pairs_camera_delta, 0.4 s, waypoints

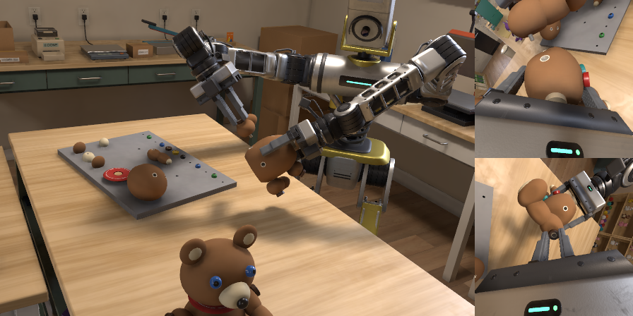R 3 -97 1161, 56 81 17, 79 -45 -42, 19. L 83 1 1187, -88 46 14, 32 34 89, 98. Base. Camera 625, 8 -91 -40

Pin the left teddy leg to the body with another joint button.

R: position x=-4 y=+23 z=+12 rotation rx=+0.1 ry=-0.1 rz=+0.1 grip=-19 | L: position x=+0 y=-1 z=-1 rotation rx=+0.0 ry=+0.0 rz=+0.1 grip=-10 | base forward=+0 left=+0 turn_left=+0.0
